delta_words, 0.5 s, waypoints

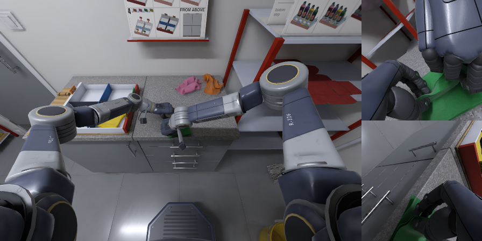R -36 598 385, 30 86 42, -95 31 3, 1, tips 15 38 125, 24 53 125, 6 54 125, -10 42 59, -22 40 53. L -49 602 474, 33 94 6, -92 34 -18, 2, tips 16 -40 123, 24 -58 125, 6 -57 125, -10 -41 59, -22 -41 53. Base. Head 0 52. Camera 632, 0 79 61, 100 0 0

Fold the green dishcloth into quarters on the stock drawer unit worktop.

R left 10 up 1 near 3 tipaway 0 open 30t499486500i500517500m500516500r500498507l500499506 L left 10 up 1 near 2 tipaway 0 open 29t499517501i500487500m500487501r500500506l501501506
